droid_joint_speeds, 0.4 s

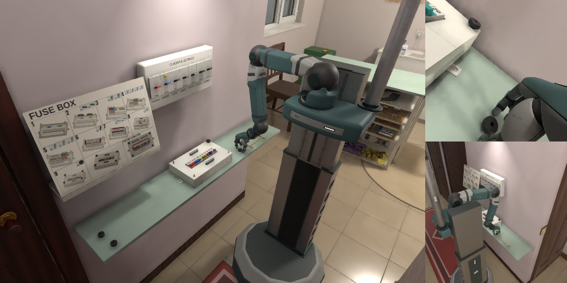R joints 102 84 114 -56 -2, -22 -381 18, -1 -2 -100, -19 -98 2, 22, tips 15 22 124, 16 73 126, 7 44 74. Torso joints 888. Base. Camera 1069 339 936, -63 -54 -56, -66 75 3

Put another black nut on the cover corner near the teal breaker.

[0.00, -0.01, 0.00, 0.01, 0.00, 0.83, 0.000, 0.012, 0.000, -0.002, -0.015, 0.000, 0.000, 0.000, 0.000, 0.000, 0.000, 0.000, 0.000]
